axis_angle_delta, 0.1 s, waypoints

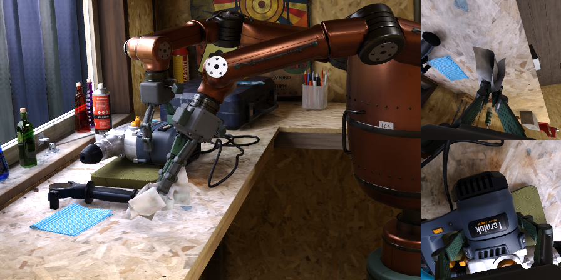R 657 -364 87, -2 -1 -100, 84 54 -2, 121. L 856 44 116, 57 0 -82, 1 100 0, 4. Camera 1493 1330 587, -49 -83 -25, -86 51 -3

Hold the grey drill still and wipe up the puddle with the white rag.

right position: 0.0 0.8 0.5; rotation: 0.37 -0.92 -0.16 0.9; gripper: 11.2
left position: -0.1 0.2 0.0; rotation: -0.89 -0.45 -0.07 0.1; gripper: 0.0
